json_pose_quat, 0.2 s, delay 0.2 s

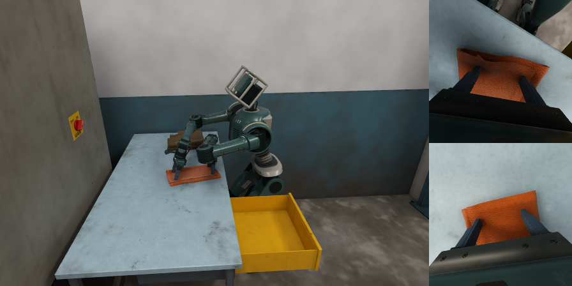R 520 76 830, 33 6 -94, 16 -99 0, 85. L 288 35 827, 5 0 -100, -16 99 -1, 85. Base. Camera 448 1542 1686, -11 -91 -41, -99 13 -1
{"right": {"position": [0.520, 0.076, 0.830], "rotation": [0.016, -0.982, -0.081, -0.170], "gripper": 0.085}, "left": {"position": [0.288, 0.035, 0.827], "rotation": [0.025, -0.081, 0.996, -0.003], "gripper": 0.085}, "base": [0.000, 0.000, 0.000]}

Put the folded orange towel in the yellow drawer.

{"right": {"position": [0.522, 0.076, 0.822]}, "left": {"position": [0.288, 0.035, 0.821]}}
